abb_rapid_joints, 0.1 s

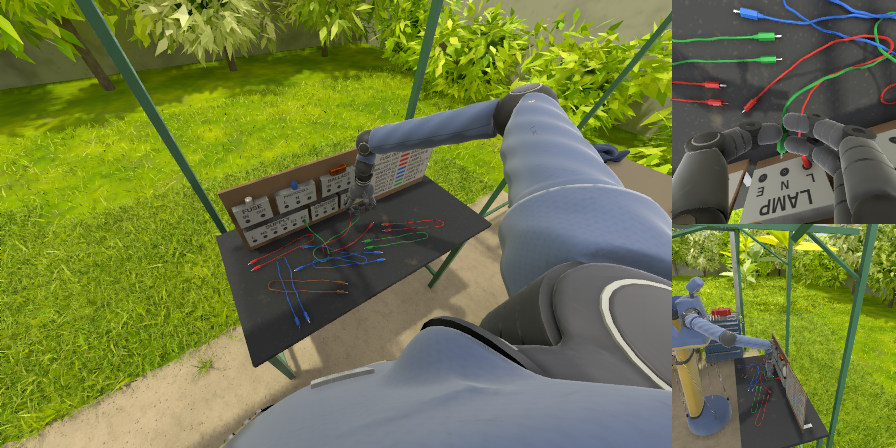R joints 90 51 -116 92 -62 -3 57, 778 -436 134, 4 0 -100, 30 96 1, 1, tips 0 -13 159, 15 8 160, -15 12 161. Torso joints 915. Base. Head -23 49. Camera 130 -39 908, 60 -26 -76, -40 -92 0
MoveAbsJ [90.0,51.5,-116.0,92.0,-62.3,-3.0,57.4], vmax, fine, tool0;
g_MoveTo 0.7;
Set_thumb [0.0,-13.4,158.8];
Set_index [15.2,7.9,160.3];
Set_middle [-15.2,11.7,161.0];
Set_torso [915.1];
Set_base [0.0,0.0,0.0];
Set_head [-23.3,48.8];

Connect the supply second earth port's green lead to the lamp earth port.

MoveAbsJ [91.4,53.2,-118.7,89.4,-60.3,-1.1,40.0], vmax, fine, tool0;
g_MoveTo 0.0;
Set_thumb [0.0,7.7,143.6];
Set_index [15.2,-8.5,149.2];
Set_middle [-15.2,-9.1,148.7];
Set_base [-0.1,-0.1,0.0];
